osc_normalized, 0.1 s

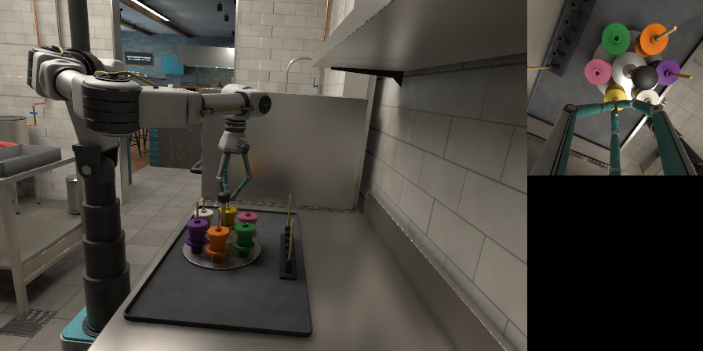R 487 -133 140, -5 4 -100, -100 -3 5, 5, tips 0 -7 199, 9 4 200, -9 5 200. Base. Camera 639 -1026 462, -6 96 -26, 100 8 6

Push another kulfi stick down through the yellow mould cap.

[0.000, 0.000, 0.037, 0.000, 0.000, 0.000, 0.87, 0.000, 0.000, 0.000, 0.008, 0.007, 0.004, -0.009, 0.001, 0.000, 0.000, 0.000, 0.000]
